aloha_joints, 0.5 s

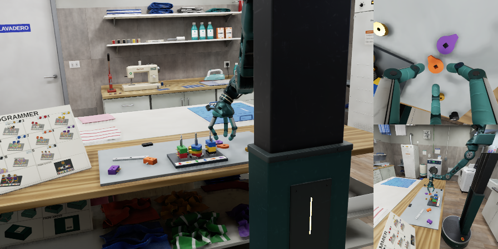R joints 16 30 56 39 -95 76, 525 -58 65, 0 0 -100, -4 -100 0, 54, tips 0 -35 152, 30 17 152, -30 18 153. Torso joints 834. Base. Camera -816 482 473, 94 -26 -23, -28 -96 -5
[0.281, 0.523, 0.974, 0.676, -1.666, 1.332, 0.36, 0.000, -0.035, 0.152, 0.030, 0.017, 0.152, -0.030, 0.018, 0.153, 0.834, 0.000, 0.000, 0.000]

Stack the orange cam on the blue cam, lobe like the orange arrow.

[0.282, 0.535, 0.913, 0.677, -1.617, 1.318, 0.36, 0.000, -0.035, 0.153, 0.031, 0.017, 0.152, -0.031, 0.018, 0.153, 0.834, 0.000, 0.000, 0.000]
